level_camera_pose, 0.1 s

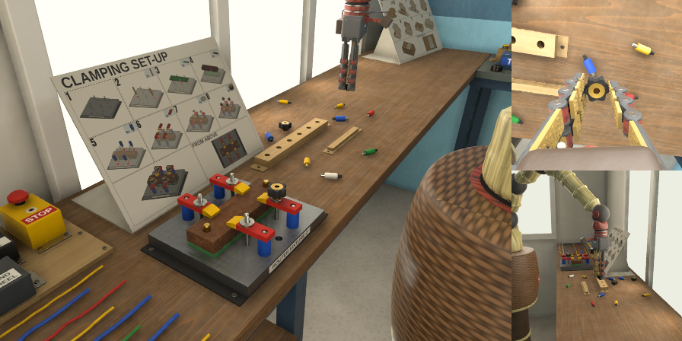R 261 340 1133, 0 100 2, 40 -2 92, 31. Base. Camera 460, 0 49 87, 100 1 0
R565585533500600502540498592031 B500500500

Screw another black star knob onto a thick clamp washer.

R556580520500600500515500599021
